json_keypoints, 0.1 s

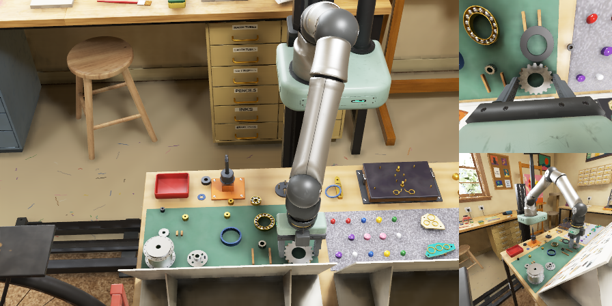R 643 -106 18, 0 0 -100, 0 100 0, 72. Base. Camera 1534 -255 1266, -70 -1 -71, 2 100 -3
{"arm": {"points": [642.6, -106.3, 138.4, 642.7, -152.4, 18.4, 642.8, -60.2, 18.4]}, "base": [0.0, 0.0, 0.000]}

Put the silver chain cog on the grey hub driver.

{"arm": {"points": [642.5, -106.4, 147.4, 642.7, -149.5, 27.3, 642.7, -63.2, 27.4]}}
